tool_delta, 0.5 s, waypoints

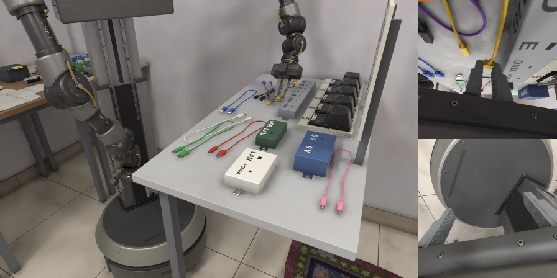R -333 733 912, -5 98 20, -94 -11 32, 110. L 266 392 1053, -32 79 -52, 76 -12 -64, 15. Base. Camera 1239, -2 48 87, 100 4 0

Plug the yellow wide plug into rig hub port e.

R500500500 L493513462500542554485 B500500500
